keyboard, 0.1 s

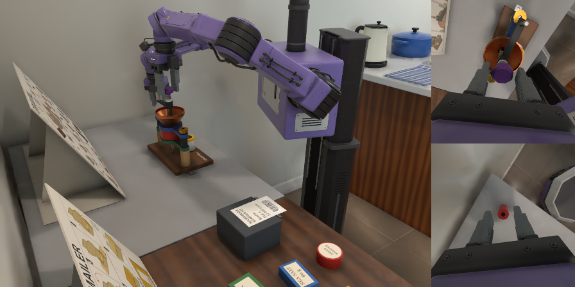R -257 539 1515, 4 99 17, 97 0 -23, 40. L -162 359 1140, 0 100 0, 70 1 72, 49. Base. Camera 613, -1 44 90, 100 2 0

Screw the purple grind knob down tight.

L> q11
